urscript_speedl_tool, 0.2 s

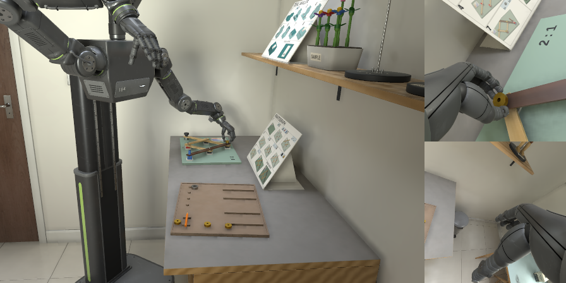R -179 75 925, 0 100 0, 87 0 -50, 81, tips 13 -10 103, 18 89 104, 3 90 105, -11 90 102, -24 88 86. L 111 594 1906, -1 100 0, -93 -1 36, 21, tips 13 -21 104, 21 -55 105, 4 -54 105, -9 -34 48, -18 -35 44. Base. Camera 657, 1 30 95, 100 -3 0

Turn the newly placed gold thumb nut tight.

speedl(in_tool([-0.002, -0.002, 0.000, 0.00, 0.00, 0.00]), a=5) # right
rq_move(0) # right
set_thumb([0.000, 0.000, 0.000]) # right
set_index([0.000, 0.000, 0.000]) # right
set_middle([0.000, 0.000, 0.000]) # right
set_ring([0.000, 0.000, 0.000]) # right
set_little([0.000, 0.000, 0.000]) # right
speedl(in_tool([-0.002, 0.001, -0.002, 0.00, -0.01, -1.89]), a=5) # left
rq_move(170) # left
set_thumb([0.000, 0.021, 0.001]) # left
set_index([0.000, -0.019, 0.000]) # left
set_middle([0.000, -0.026, 0.001]) # left
set_ring([0.000, 0.000, 0.006]) # left
set_little([0.000, 0.000, 0.000]) # left
set_base([0.000, 0.000, 0.00])
